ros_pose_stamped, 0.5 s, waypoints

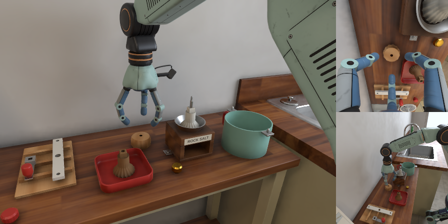R 541 55 88, -1 0 -100, -84 53 1, 66, tips 0 -41 146, 36 21 147, -36 20 146. Base. Camera -8 287 381, 79 -45 -42, -49 -87 3
pose: {position: {x: 0.5406, y: 0.0548, z: 0.0881}, orientation: {x: 0.482, y: -0.876, z: -0.005, w: 0.004}}
gripper: {position: 0.0664}
thumb: {thumb_x: 0.0000, thumb_y: -0.0413, thumb_z: 0.1464}
index: {index_x: 0.0356, index_y: 0.0206, index_z: 0.1466}
middle: {middle_x: -0.0359, middle_y: 0.0204, middle_z: 0.1465}
base: {forward: 0.0000, left: 0.0000, turn_left: 0.000}

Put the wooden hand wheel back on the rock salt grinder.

pose: {position: {x: 0.5420, y: 0.0576, z: 0.0206}, orientation: {x: 0.482, y: -0.876, z: -0.006, w: 0.001}}
gripper: {position: 0.0673}
thumb: {thumb_x: 0.0000, thumb_y: -0.0413, thumb_z: 0.1462}
index: {index_x: 0.0363, index_y: 0.0215, index_z: 0.1463}
middle: {middle_x: -0.0362, middle_y: 0.0205, middle_z: 0.1465}
